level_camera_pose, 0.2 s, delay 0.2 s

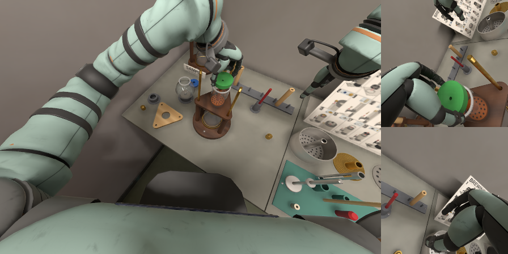R 333 279 248, 0 100 -1, 80 1 60, 30, tips 13 10 104, 13 68 106, 5 37 62. L 94 271 285, 0 100 0, -89 0 -45, 35, tips 13 -6 105, 13 -69 105, 5 -38 53. Base. Head 4 55. Camera 1320, -1 90 43, 100 1 0
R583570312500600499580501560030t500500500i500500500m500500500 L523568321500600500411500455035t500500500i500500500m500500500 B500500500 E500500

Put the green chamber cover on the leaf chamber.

Ri500499500m500500499 L523569321500600500411500455020t501483499i501516498
